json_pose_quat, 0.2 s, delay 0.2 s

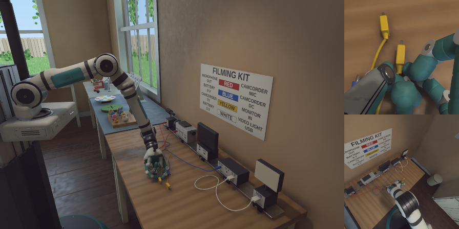R 612 -107 17, 19 -79 -58, -68 32 -66, 22, tips 0 24 109, 26 -8 108, 7 6 138, 16 -19 81, -17 -8 145. Base. Camera 625 -966 649, 6 94 -34, 100 -7 -2
{"arm": {"position": [0.612, -0.107, 0.017], "rotation": [0.091, 0.371, -0.807, 0.451], "gripper": 0.022, "thumb": [0.000, 0.024, 0.109], "index": [0.026, -0.008, 0.108], "middle": [0.007, 0.006, 0.138], "ring": [0.016, -0.019, 0.081], "little": [-0.017, -0.008, 0.145]}, "base": [0.000, 0.000, 0.000]}

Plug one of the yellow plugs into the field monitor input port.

{"arm": {"gripper": 0.028, "thumb": [0.000, 0.028, 0.100], "middle": [0.010, 0.013, 0.145], "ring": [0.013, -0.017, 0.093], "little": [-0.018, -0.006, 0.146]}}
